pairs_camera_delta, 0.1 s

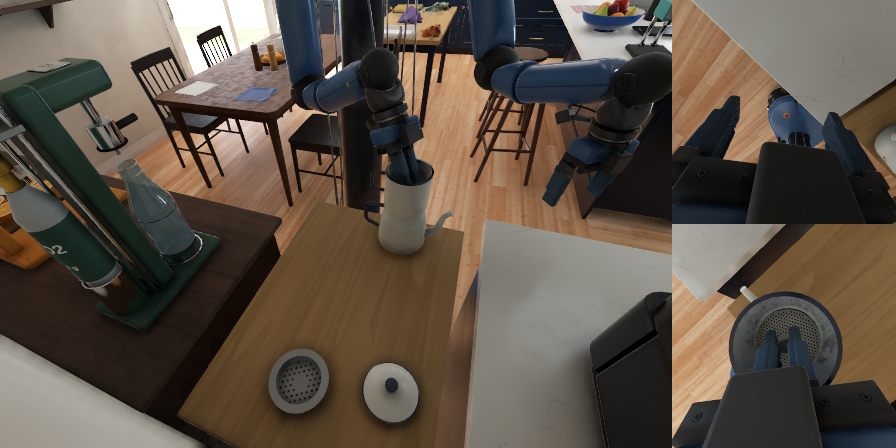R 156 -94 645, 34 88 33, -80 45 -39, 13. L 490 -64 622, 7 71 70, -97 21 -11, 94. Base. Camera 582, -7 -71 -70

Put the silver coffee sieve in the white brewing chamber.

R: position x=+1 y=+4 z=+3 grip=-13 | L: position x=+0 y=+0 z=+0 | base forward=+0 left=+0 turn_left=+0.0
